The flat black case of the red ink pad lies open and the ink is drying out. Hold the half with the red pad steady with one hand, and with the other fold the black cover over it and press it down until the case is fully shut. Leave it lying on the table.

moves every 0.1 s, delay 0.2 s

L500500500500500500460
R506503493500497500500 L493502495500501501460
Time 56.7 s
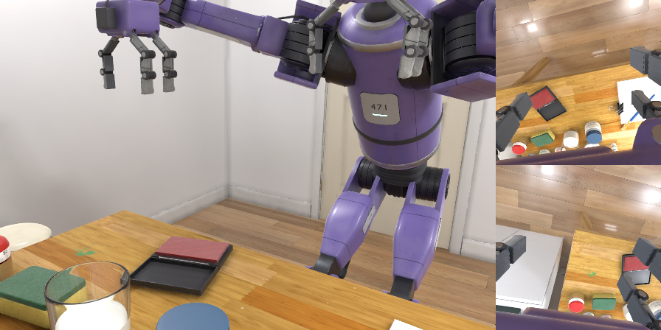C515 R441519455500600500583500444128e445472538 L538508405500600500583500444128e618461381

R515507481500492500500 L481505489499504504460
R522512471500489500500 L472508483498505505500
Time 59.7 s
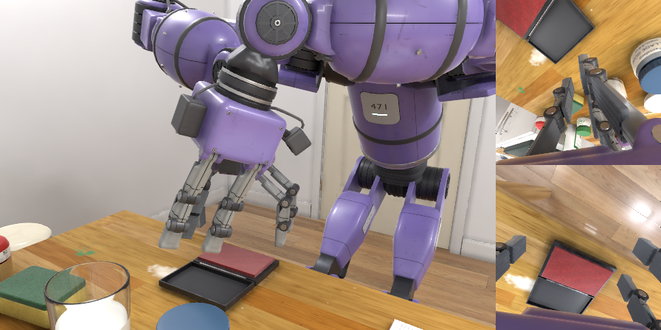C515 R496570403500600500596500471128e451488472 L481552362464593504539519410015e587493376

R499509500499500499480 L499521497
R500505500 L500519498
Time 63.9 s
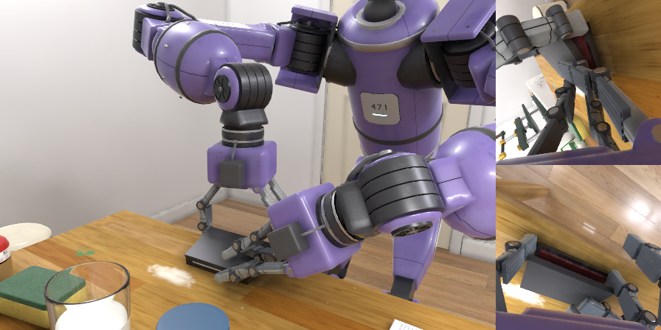C515 R496575403501600499596499472109e451491471 L495569379433556548540582460010e616528377

hold
hold
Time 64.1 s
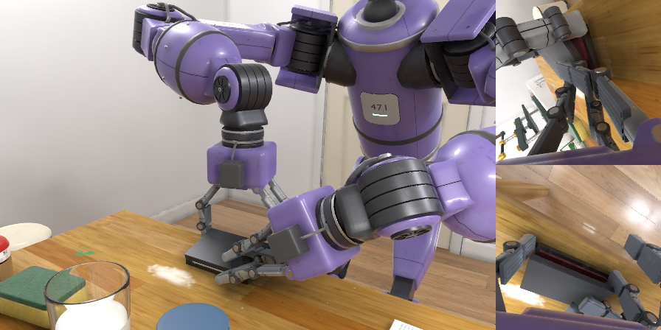C515 R496575403500600499596499472116e451491471 L495570380433556548540582460010e616528378

hold
hold
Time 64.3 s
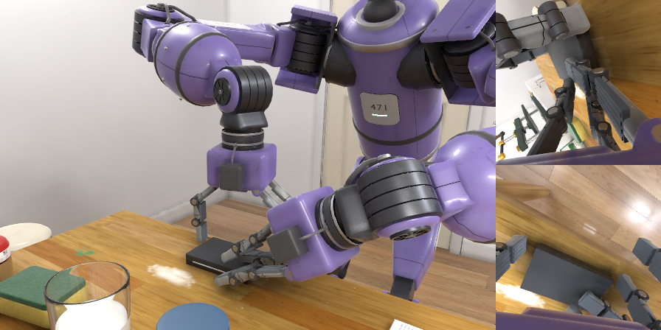C515 R496576402500600500596500472128e451492471 L495571380433556548540582460012e616528377

hold
R500493501 L501489499
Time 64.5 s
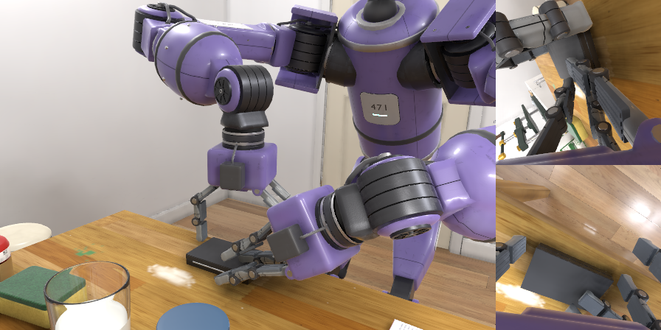C515 R496575403500600500596500472128e451491471 L495570380433556548540582460012e616528377

R501485503 L503477497500500500524
R505476507e499485505 L509468493
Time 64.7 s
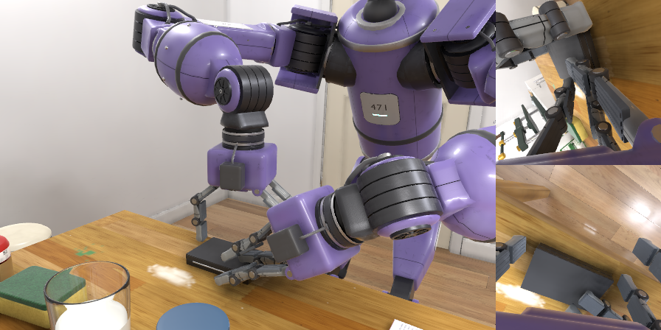C515 R496575403500600500596500472128e451491471 L495570380433556548540582460012e616528377

R508470512e499480507 L515466489500501500540
R510465515 L517464487500501500540
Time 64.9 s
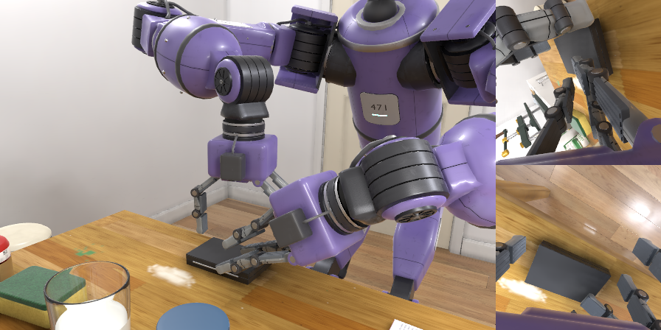C515 R496571404500600500596500472128e451490472 L496564379433556548540582460014e617526377

R509463516 L517464488500500500540
R509465514 L515465489500500500540
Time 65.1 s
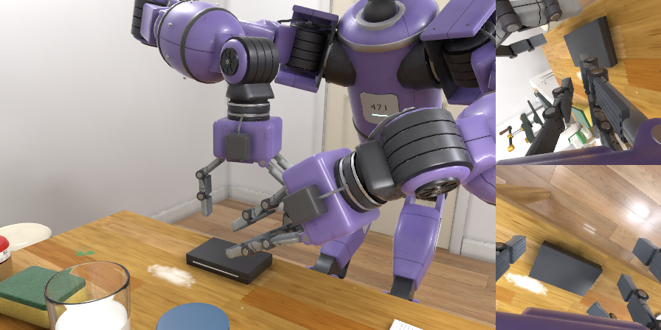C515 R498564406500600499596500472128e451485473 L500556376433556548540582459022e619522376

R508469512 L511467491500500501531e508482498
R505477508 L507475494
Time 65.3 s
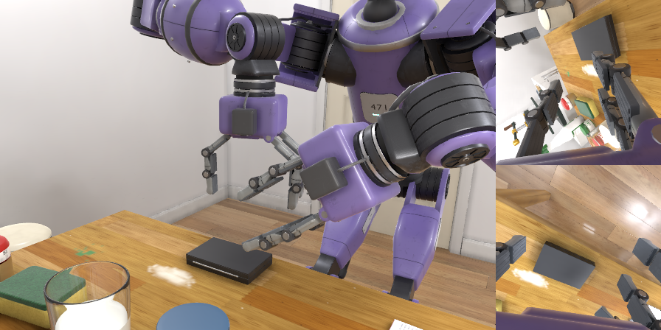C515 R500557409500600499596500472128e450481476 L503550374433556548540582459049e622518376

R502485505 L504485497
R501493502 L502493498
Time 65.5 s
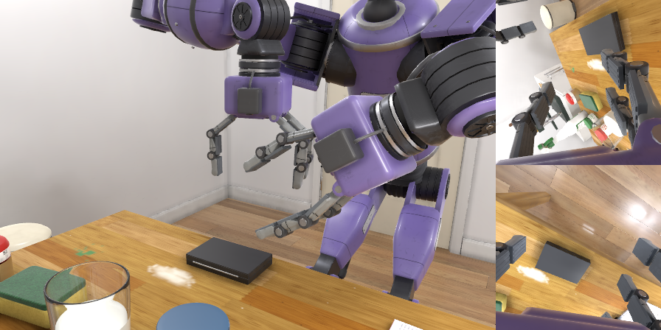C515 R502549412500600499596500472128e450478478 L506541372432556548539582459079e624514375

L501498499
L500500500
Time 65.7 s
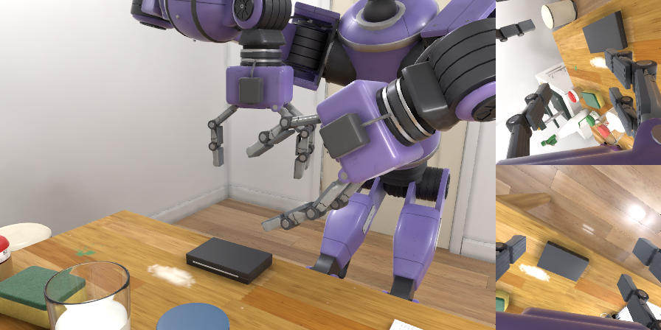C515 R502546413500600500596500472128e450476479 L506538371432556548539582459080e625512375

hold
R500500500
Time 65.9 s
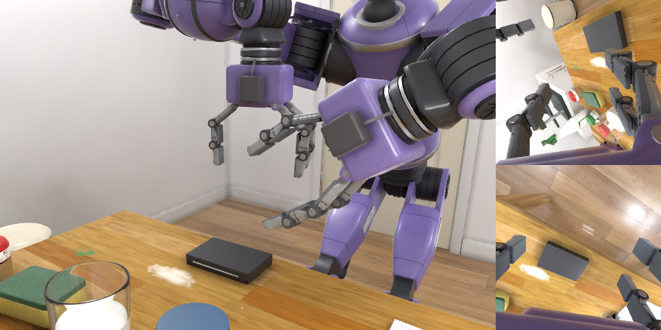C515 R502546413500600500596500472128e450476479 L507538371432556548539582459080e625512375

hold
hold
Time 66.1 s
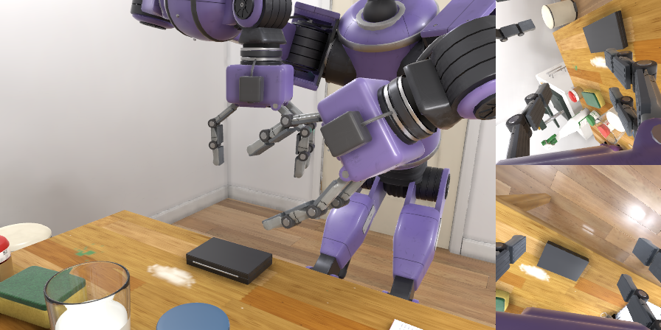C515 R502546413500600500596500472128e450476479 L507538371432556548539582459080e625512375

hold
hold
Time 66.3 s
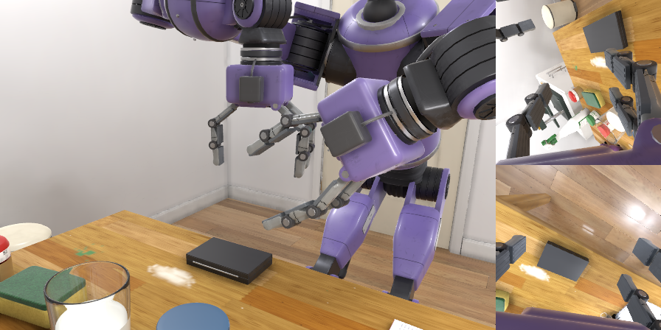C515 R502546413500600500596500472128e450476479 L507538371432556548539582459080e625512375

hold
hold
